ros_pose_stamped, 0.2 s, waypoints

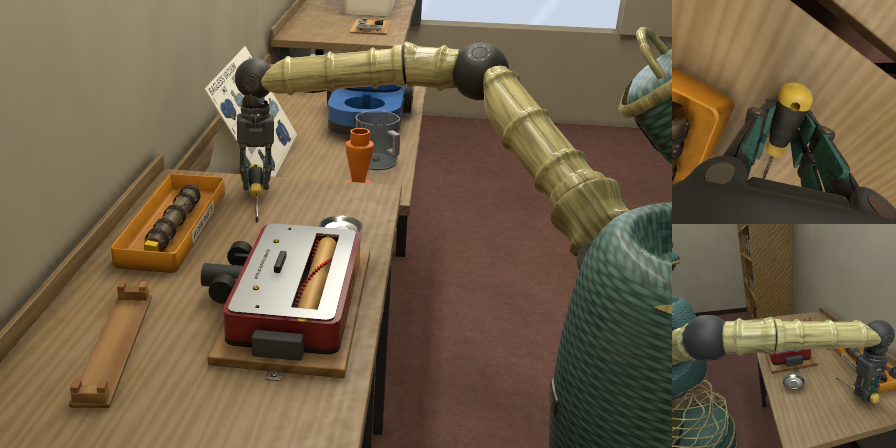R 793 -658 -5, 1 5 -100, -98 -21 -2, 31. Camera 432 1051 744, 9 -89 -44, -99 -11 2
pose: {position: {x: 0.7925, y: -0.6579, z: -0.0052}, orientation: {x: -0.777, y: 0.628, z: 0.014, w: 0.022}}
gripper: {position: 0.0312}

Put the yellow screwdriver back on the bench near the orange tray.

pose: {position: {x: 0.7943, y: -0.6615, z: -0.0231}, orientation: {x: -0.778, y: 0.629, z: -0.003, w: 0.008}}
gripper: {position: 0.0214}
